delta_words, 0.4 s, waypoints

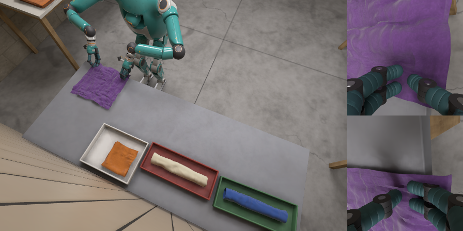R -571 1094 913, -9 85 -52, 44 50 74, 6, tips 0 -12 145, 12 10 146, -12 12 147. L -334 1095 805, -37 86 -37, 38 50 78, 5, tips 0 11 145, 12 -11 146, -12 -11 146. Base. Camera 1116, 2 91 42, 100 -2 0

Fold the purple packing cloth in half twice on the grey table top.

R right 2 down 3 away 5 cw 1 open 4t500501500i500509503m500500500 L right 2 down 3 away 4 tipaway 0 open 9t500509503i500500500m500501500 B500500500
